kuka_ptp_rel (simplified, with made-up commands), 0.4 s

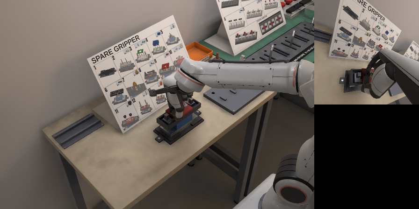R joints -23 -17 122 -52 64 49, 503 88 93, 0 0 -100, 88 -47 0, 7, tips 22 46 154, 25 85 156, 9 64 89, -14 61 79, -31 60 72. Torso joints 345. Base. Camera -169 690 942, 58 -46 -67, -65 -76 -4

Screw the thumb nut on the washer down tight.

PTP_REL {A1 -0.10, A2 -0.09, A3 0.08, A4 -0.05, A5 0.08, A6 0.06}
GRIP(0.0)
SET_thumb({thumb_x -3.7, thumb_y -10.5, thumb_z 4.6})
SET_index({index_x -1.6, index_y 9.2, index_z 5.3})
